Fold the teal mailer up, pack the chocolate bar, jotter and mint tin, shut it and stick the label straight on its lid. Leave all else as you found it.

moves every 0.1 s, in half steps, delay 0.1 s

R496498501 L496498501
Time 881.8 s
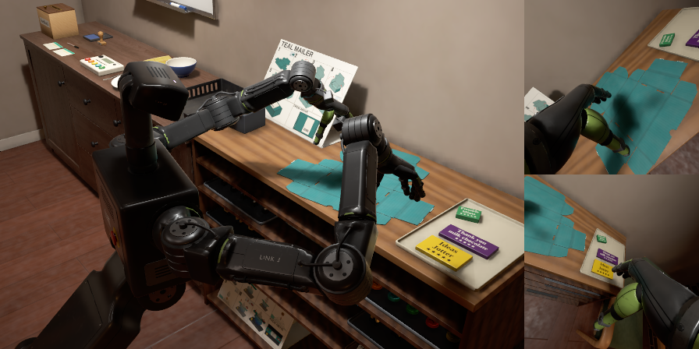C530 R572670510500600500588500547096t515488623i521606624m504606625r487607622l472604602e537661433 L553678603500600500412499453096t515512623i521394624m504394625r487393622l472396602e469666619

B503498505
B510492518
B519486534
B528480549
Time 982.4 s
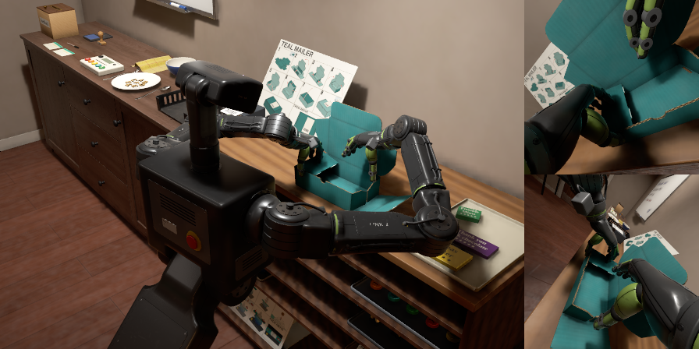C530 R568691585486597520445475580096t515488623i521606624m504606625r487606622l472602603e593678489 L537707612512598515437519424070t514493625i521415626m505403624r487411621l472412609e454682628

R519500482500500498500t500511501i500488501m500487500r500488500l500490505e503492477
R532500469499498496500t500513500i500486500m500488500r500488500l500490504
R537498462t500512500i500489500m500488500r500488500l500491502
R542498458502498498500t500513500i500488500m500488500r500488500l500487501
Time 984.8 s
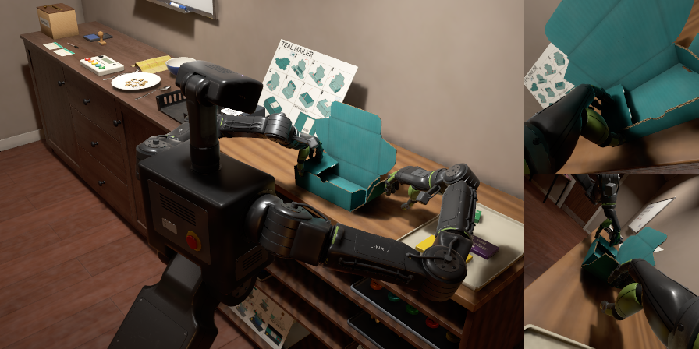C530 R590703566481590538441458569040t515520624i521575625m504574625r487575622l472577609e592686466 L537707612512598515438519424069t514493625i521414626m505403624r487412621l472412609e453682628

R465474546m501501500
R464480542500502498500m500502500e506488529
R465486540495502495500
R469490539490500492500
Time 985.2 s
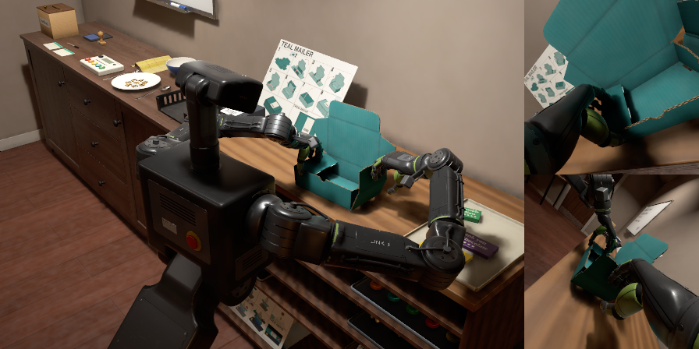C530 R581697576483591537441460570040t515520624i521575625m504574625r487575622l472577609e593684474 L537707612512598515438519424069t514493625i521415626m504403624r487413621l472412609e453682628

R469498537485500487500
R469506537480500484500
R469516535480500482500
R472530530480500482500i500502500m500499500
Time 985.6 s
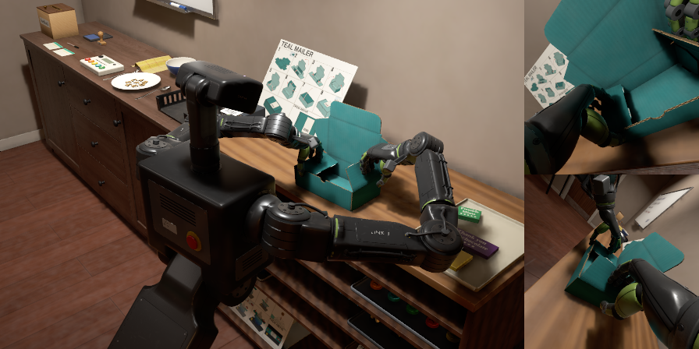C530 R575699583493597524437477574038t515520624i521570624m504575625r487575622l472577609e593680485 L538707612512598515437519424069t514493625i521415626m504403624r487413621l472412609e454682628

R475542526480500484500i500505501
R482548520481500486500t500501500i500503501r500499500l500499500
R490544512483500487500t500506500i500499501m500499500e497496523
R498538502487500488500t500511498i500495499m500498499r500497500l500497500e499494513
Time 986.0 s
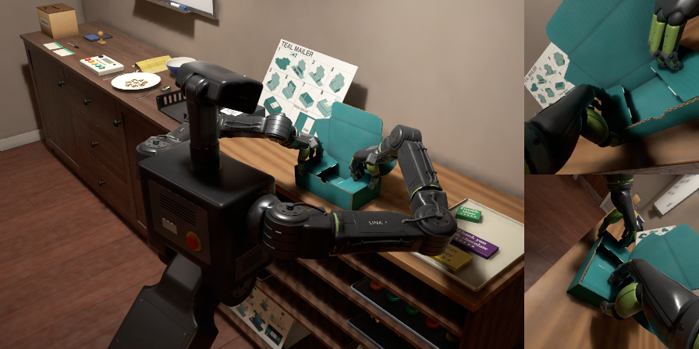C530 R571708587504599511436494576037t515521624i521572625m504574625r487574622l472576609e593678493 L538707612512598515437519424069t514493625i521415626m505403624r488413621l472412609e454682628

R505534497488500490500t501517496i500491498m500495498
R507532494490500492500t501508498i500495499m500497499r500494500l500494500
R509526492492500493500t501503500r500494500l500494500
R510518490t500502500i500498500m500499500r500495500
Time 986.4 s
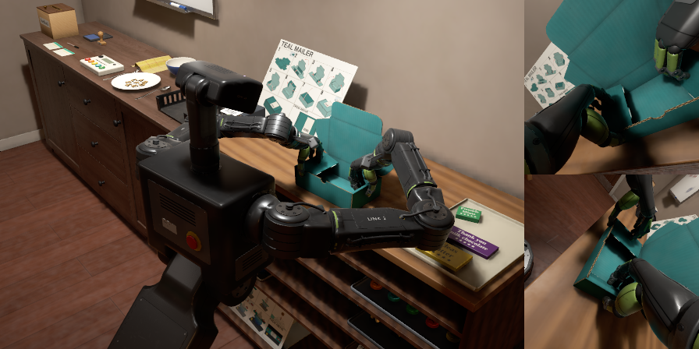C530 R573713585510599505436503577023t516531622i521567624m504570624r487569622l472571609e593678494 L538707612512598515437519424069t514493625i521415626m505403624r488413621l472412609e454682628

R511508492t500503500i500497500m500498500r500497500l500497500
R512506489500504502500
R512504489503514504500i500495500r500497499
R510504490505520503500t500502499i500494499m500497500l501498500
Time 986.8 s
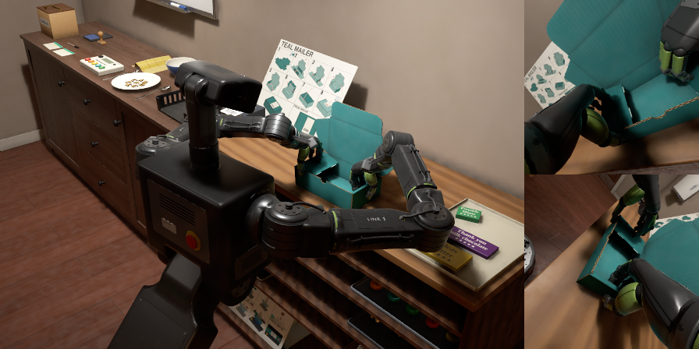C530 R574714584509599505439502579021t516533622i521569625m504571625r487570623l472567609e593679491 L537707612512598515437519425068t515493625i521415626m506403624r488413621l472412609e454682628

R509502494502514502500t500502500i500493499
R508500498t500503499r501496499l501499500
Rt500505499i500491498m500495499
R509500496502502502500t500507498m500494499l500499500
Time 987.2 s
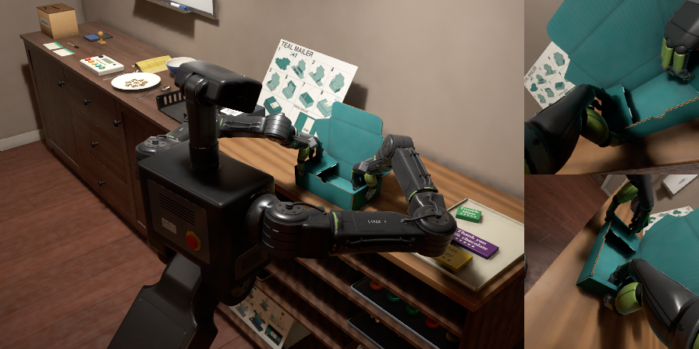C530 R573714584509599506443500582020t516535622i521568625m504570625r488571622l473568609e593679490 L537707612512598515437519424068t515492625i521415626m506403624r488413621l472412609e454682628

R511498494512502510500t501507498i499490498
R512494491522502516500t501508498m500493499
R512494489524504515500t501509497i499489497m500493498r500495498
R511494492519504510500t501510497i500488497m500492498
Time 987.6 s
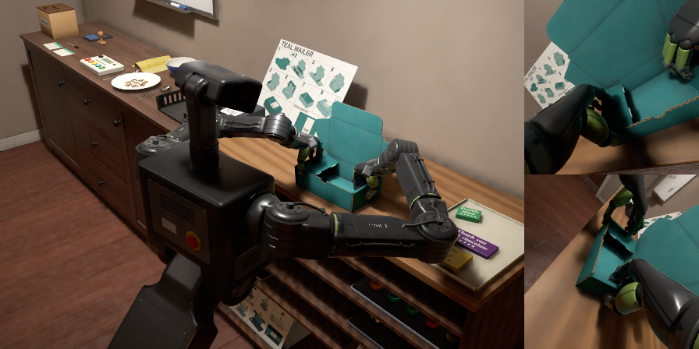C530 R574713584501599517443486581017t516536622i521567625m504570626r488571622l472569609e593683483 L538707612512598515437519425068t515492625i521415626m506403624r487413621l472412609e454682628

R507498496502502500500t502511496i500487496m500492497
R506498501488502492500t502512496m500492497r500496499
R506498501490504492500t502513495i499487496m500491497
R506498499t502515494i499486496l500497500
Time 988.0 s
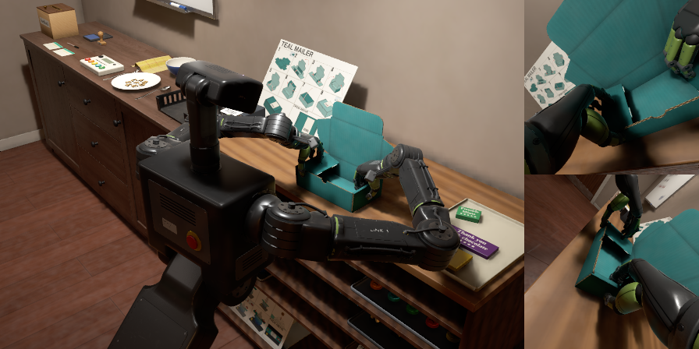C530 R574713584502599516444488582016t516536622i521566625m504569626r488570622l473569609e593682484 L538707612512598514437519425068t515492625i521415626m506402624r487414621l472412609e454682628

Rt502516494
R507498496500502500500t502517493i499485496
Rt502519493m501490497l500497499
Rt503520492i499484495l500496499
R500500500500500500500
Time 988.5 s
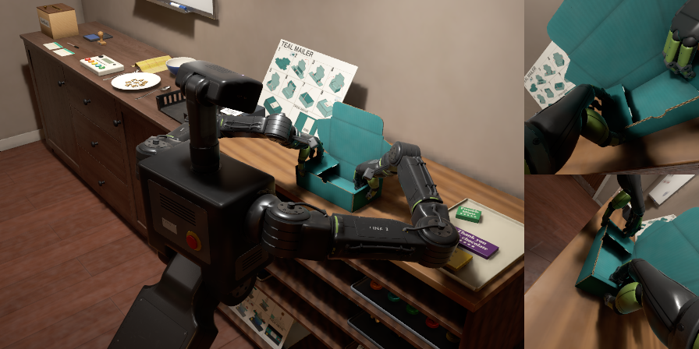C530 R574713584502599516443488582016t516536622i521566626m505568626r488570622l472568609e593682484 L538707612512598515437519425068t515492625i521415626m506402624r487414621l472412609e454682628

Rt503522490i499482494m500489496l500497500
R500498500
hold
R498498502500500500500
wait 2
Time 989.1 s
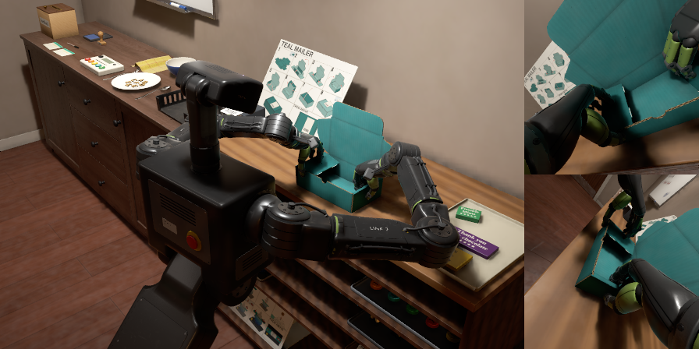C530 R574713584501599516442488581015t516536622i521565625m504567626r488569622l472567609e593682485 L538707612512598515437519425068t515492625i521415626m506402624r487413621l472412609e454682628

hold
Rt503520492i500485496m500491497r500498500
Rt501509497i500494498m500496499r500499500l500499500
Rt500499500i500501500m500501500r500501500l500501500
Rt500497500i499503500m500503500r500503500l500503500
Rm500503500r500503500l500503500
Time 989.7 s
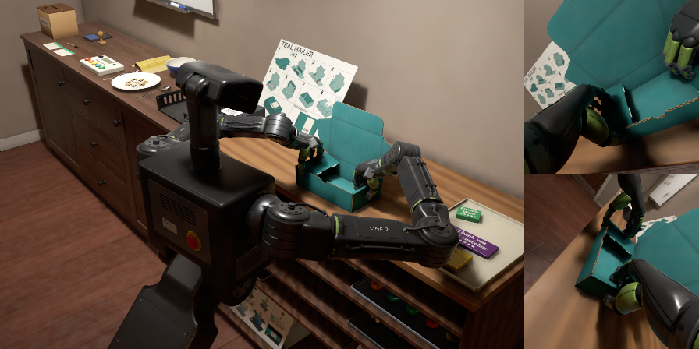C530 R574713584501599516443488581020t516534623i521567626m504569626r488571622l472569609e593682485 L538707612512598515437519425068t515492625i521415626m506402624r487413621l472412609e454682628

Ri500501500
hold
R500502502493504495500r500498500
R502506502485504489500i500499499m500499499r500496500
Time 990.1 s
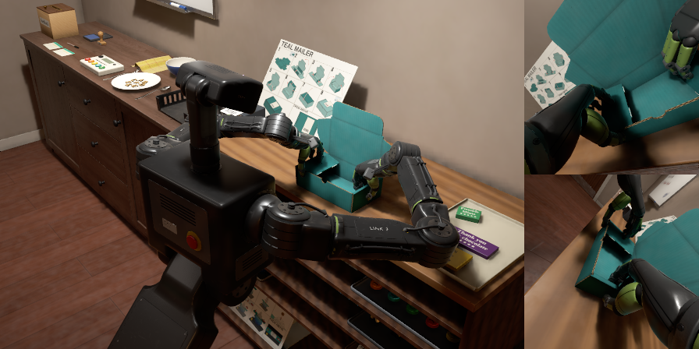C530 R574713584504599513444492582023t516533623i521569626m504572626r487572622l472570609e593682485 L538707612512598515437519425068t515492625i521415626m506402624r487413621l472412609e454682628

R499506504481502488500
R497508505481500488500t499497502i500498499r500499500l500496500
R500508502491500494500t499498502i500501500l500495500
R505506497500502502500t500497501i500500501r500499500l500497500
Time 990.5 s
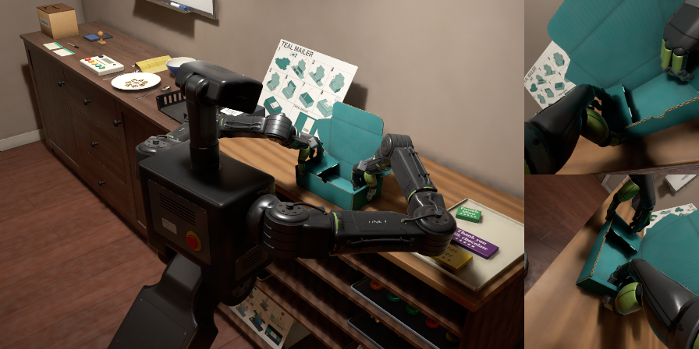C530 R574714584511599504443503582025t515530624i521569625m504571625r487571622l472568609e593679491 L538707612512598515437519425068t515492625i521415626m506402624r487413621l472412609e454682628

R509504494505502503500t501507497i500495499m500497499r500498499
R509502494502500502500t502515495i500490498m500495499r500496499
R505500497t502520493i500487496m500493498
R504500499t502521491i499484495m500491497r500495499l500497499
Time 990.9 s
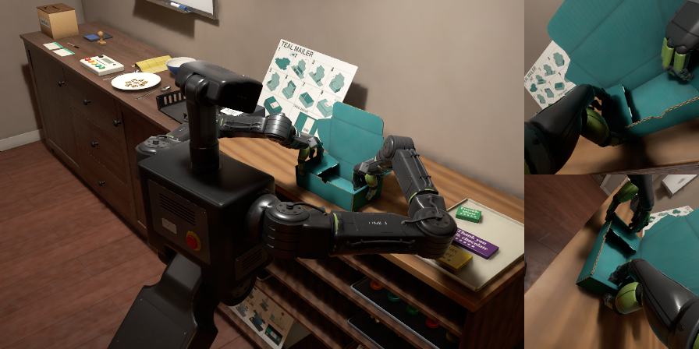C530 R574714584509599507443500582018t516537622i521569625m504571625r487572622l473569610e593680489 L538707612512598515437519425068t515492625i521415626m506402624r487413621l472412609e454682628

R504498499508502507500
R505494495519502514500i499484495m500490497
R507492494524502517500
R507492494522502516500t503519492r501495499
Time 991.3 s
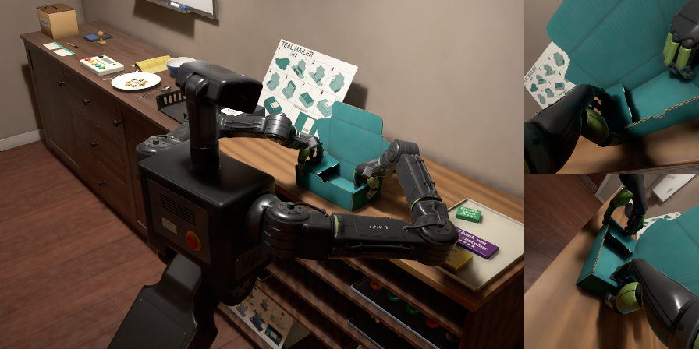C530 R574713583499598519444484581011t516540621i521564624m504568624r487570622l473571609e593683484 L538707612512598515437519424068t515492625i521415626m506402624r487414621l472412609e454682628

R504496499507502505500i500487496r501495499
R501500504488502492500m501493498r500495499
R499500504486504491500r500495499
Rt502517493i499489497
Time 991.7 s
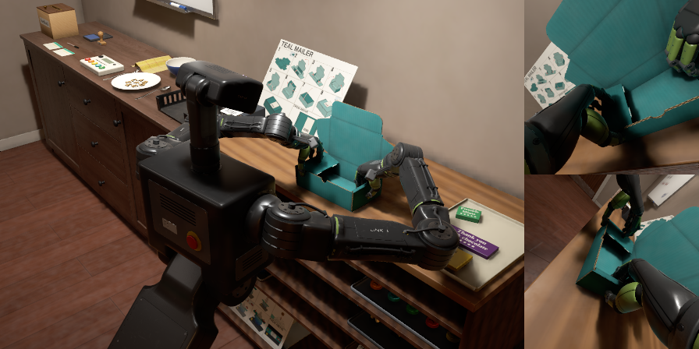C530 R575713583503599514444490582008t516541621i521562624m505565624r488568621l473570609e593682485 L538707612512598515437519424068t515492625i521415626m506402624r487414621l472412609e454682628

Rl499495500
Rt501518493i499489497r500496499
Rt501519492m500494499r500496499
Rr500496499l500494499
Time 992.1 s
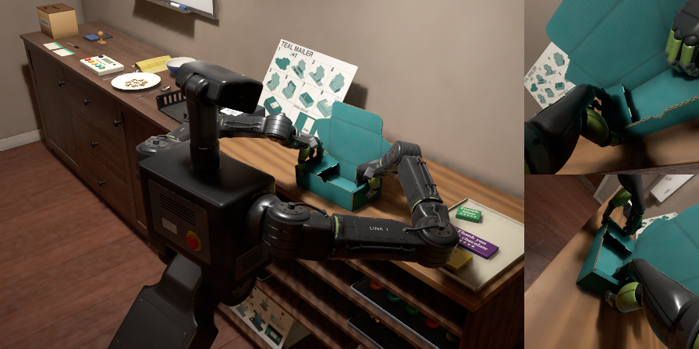C530 R575713583503599514444490582005t516542621i520560624m505564624r488567621l473570609e593682485 L538707612512598515437519424068t515491625i521415626m506402624r487414621l472412609e454682628

Ri500490497m500494499r500496499
Rt502519491i500489496
Rt502520491
R498500502498502498500m500494498 L495516505
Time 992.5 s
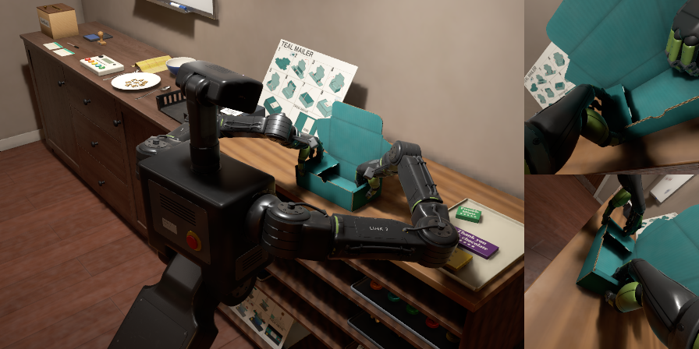C530 R575713583503599514444490582005t516542621i521560624m505563625r487567621l473569609e593682485 L538707612512598515437519424068t515491625i521415626m506402624r487414621l472412609e454682628

R498504502493502495500 L496502501
R499508504488502492500 L500486498
R498510502490502492500 L503472495t501493500i500501500m499510501r500501500l500501500
R498512498493502495500t502521490 L505468487498502498500t501494499i500504500m500507500r500502500l500503500
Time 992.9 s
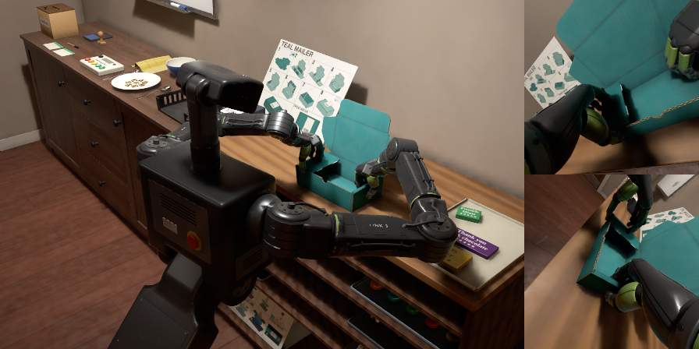C530 R575714584508599508444498583005t516541622i521559624m504562624r487565621l473567609e593681488 L538704611510599512438516423058t515486625i521415626m504410626r487415621l472413609e456680628

R497512496495500497500 L505476474504512491500t500494499i500506500m500506500l500502500
L505486466511520485500t500496499m500506499r500503500l500503500
L505492464513524485500t499505500i500501500m500505500
L505492464513524483500t500505500i500501500m500505500r500503500l500503500
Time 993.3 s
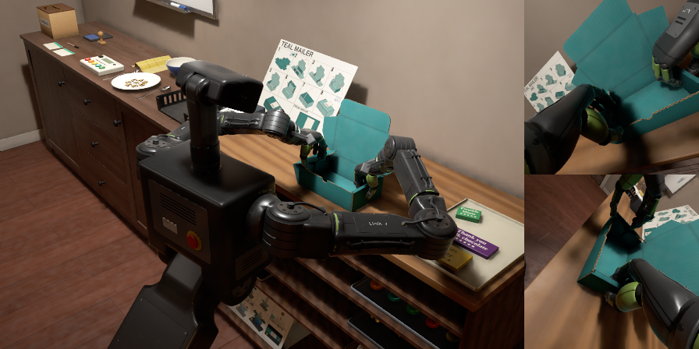C530 R575714584509599507443499582005t516541622i521560624m504562624r487565621l472566609e593680489 L540700605520596517430527434048t515482624i521420626m504417625r487418621l472417609e455680628

L505492464513524483500
L506494462513526483500t500500501m499500500r500504500l500502500
L510494459512526481500t500494500i500503500m500500499e490510500
L514496452513524483500t500499500i500501500m500501500r500503500l500502500e504510497
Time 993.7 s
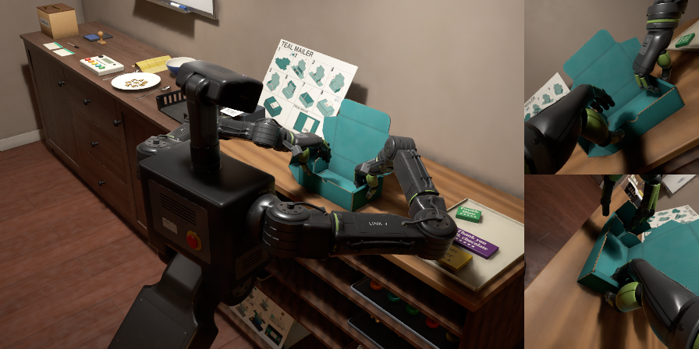C530 R575714584509599507443500582005t516541622i521560624m504562624r487565621l472566609e593680489 L543698595539590522423545454047t515483625i521422626m504420625r487422621l472419609e453682628

L527500441511522485500t500496499i500503499m500503500l500502500e527512490
L541504434509518486500t500501500i500501500m500500501e549514482
L554510434504510491500t500496500i500503500m500499500
L557518439502504498500t500501500i500499500m500502500
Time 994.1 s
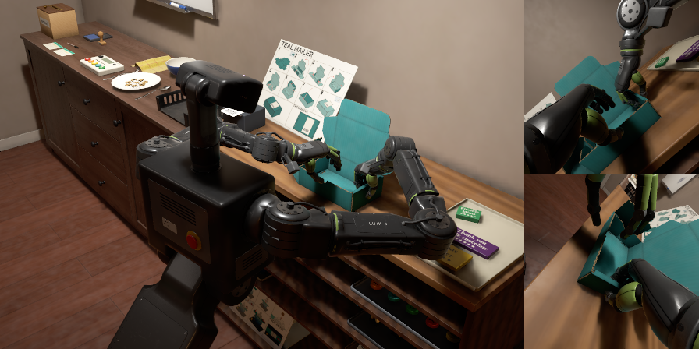C530 R575714584509599507443500582005t516541622i521560624m504562624r487565621l472566609e593680489 L552699583548585522423553465044t515482624i521424626m504421625r487423621l472421609e463685624

L547530451i500499500
L530534465i500499500
L513520483
hold
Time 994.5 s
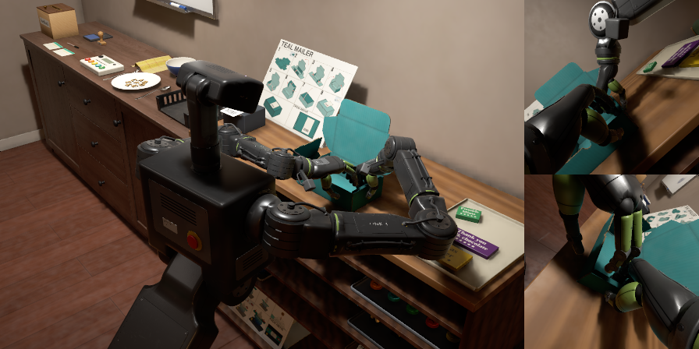C530 R575714584509599507443499582005t516541622i521560624m504563624r487565621l472566609e593680489 L560706575548585522422553465044t515483624i521424625m504423625r487423621l472421609e473690618

hold
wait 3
L498496502
hold
hold
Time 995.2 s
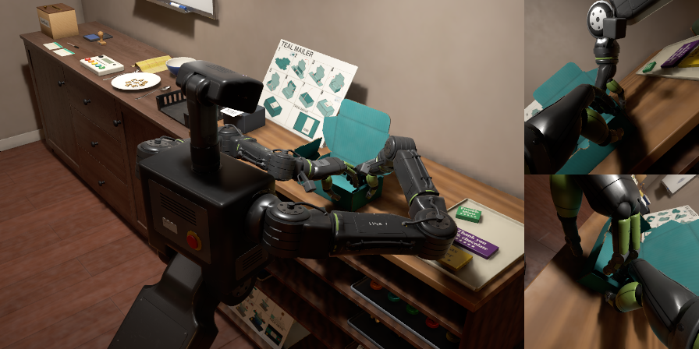C530 R575714584509599507443499582005t516541622i521560624m504563624r487565621l472566609e593680489 L560705575548585522422553465044t515483624i521424625m504423625r487423621l472421609e473690619

L497506505500502500500
L498512511500504500500e484500510
L498514509500504498500e485502507
Re500500500 L498510502
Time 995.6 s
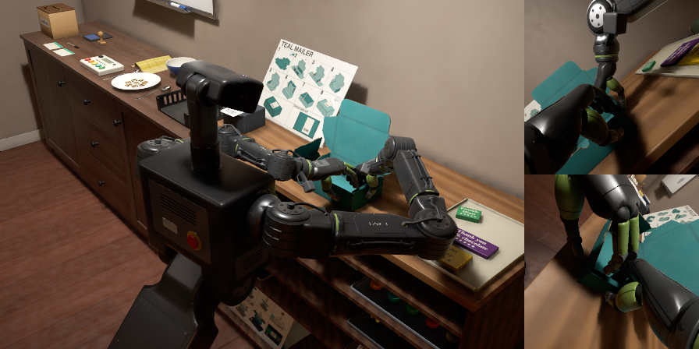C530 R575714584509599507443499582005t516541622i521560624m504563624r487565621l472566609e593680489 L560708577549585521422553467044t515483624i521424625m504423625r487423621l472421609e470690620

L498506498
hold
hold
hold
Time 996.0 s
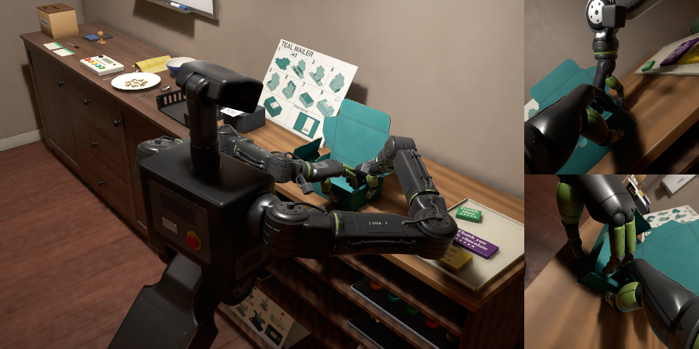C530 R575714584509599507443499582005t516541622i521560624m504563624r487565621l472566609e593680489 L559708577549584521422554467045t515483624i521423625m504423625r487423621l472421609e470691620

R499516496 L502494498
R499520496 L503492495i501501500
R499524496 L502502498
R501528496 L498520502
R501528496t503521490i499487496m500493498l500499500 L497528505
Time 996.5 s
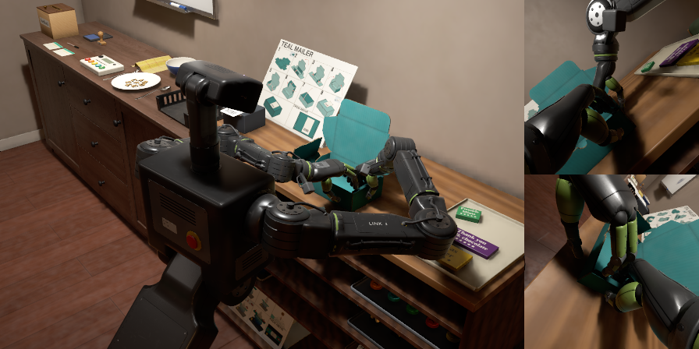C530 R575715584509599508443499582005t516542621i521560624m504563624r487565621l472566609e593680489 L560708576550584521423554467045t515483624i522422625m504423625r487423621l472421609e470691620

L497534507
R501528496 L502536508i499505500
L504538509i499508500
L504540509i499511500
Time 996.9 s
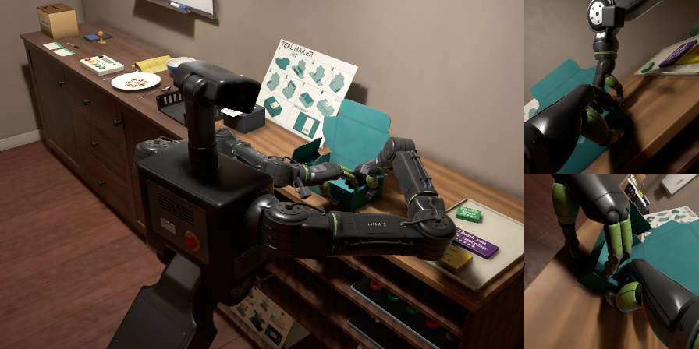C530 R575715584510599508443499582005t515542621i520560625m504563625r487566621l472567609e593681488 L559710576553582521424557468048t515483624i522416625m504423625r487423621l472421609e468694620

L504542511
Li499514500
Li499516500
Li499518499
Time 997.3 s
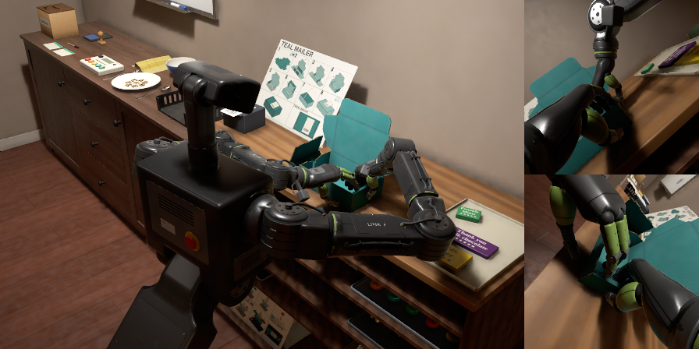C530 R575715583509599508444499583005t515542621i520560625m504563625r487566621l472567609e593681488 L559711575555581521425558469050t515483624i522413625m504423625r487423621l472421609e468695620

Li498520499
Li498521499
Li498523499
L505530513i499510500r500502500l500501500
